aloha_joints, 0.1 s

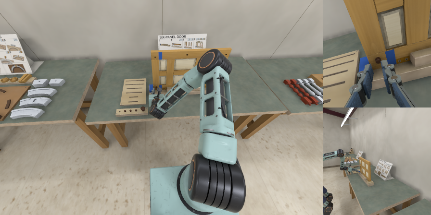R joints 18 72 39 118 10 -77 142, 648 120 81, 93 -1 -36, -1 -100 -1, 21. Torso joints 361. Base. Camera -6 129 729, 61 -5 -79, -8 -100 0
[0.316, 1.255, 0.688, 2.060, 0.182, -1.336, 2.476, 0.15, 0.361, 0.000, 0.000, 0.000]

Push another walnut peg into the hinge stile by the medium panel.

[0.282, 1.218, 0.776, 2.090, 0.376, -1.315, 2.426, 0.17, 0.361, 0.000, 0.000, 0.000]
